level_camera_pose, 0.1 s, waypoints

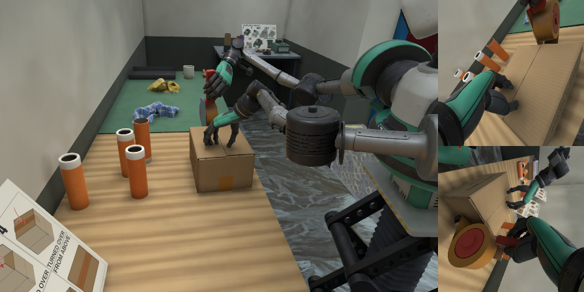R -21 357 1094, -68 72 -10, 20 6 -98, 16, tips 14 32 124, 22 62 125, 4 64 125, -12 56 120, -28 60 109. L 35 449 875, -1 100 1, 92 1 -39, 37, tips 16 -32 125, 20 -78 127, 4 -91 126, -13 -100 122, -28 -99 105. Base. Camera 599, 2 47 88, 100 -4 0
R495589524432572490520506402016t500500500i500500500m500500500r500500500l500500500 L509612469499600501592501461037t500500500i500500500m500500500r500500500l500500500 B500500500

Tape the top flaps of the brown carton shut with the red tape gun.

R495590523432572487518499402001t506540479i498479492m500490496r501495497l500499500 L509614469500600500593500462074t499528502i501483500m500494500l500498500 B500501500
